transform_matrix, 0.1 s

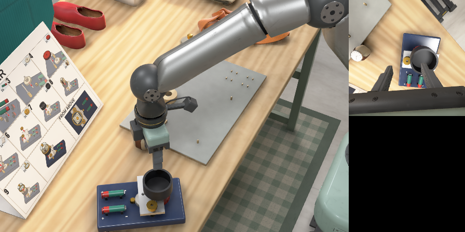R 509 311 151, 0 0 -100, -74 67 0, 58. Base. Camera 121 909 1027, 33 -60 -73, -87 -49 0
matrix: -0.672 -0.740 -0.003 0.509 -0.740 0.672 -0.004 0.311 0.005 0.000 -1.000 0.151; gripper: 0.058
base: 0.000 0.000 0.000

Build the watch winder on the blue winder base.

matrix: -0.473 -0.881 -0.005 0.544 -0.881 0.473 -0.013 0.274 0.014 -0.002 -1.000 0.136; gripper: 0.056
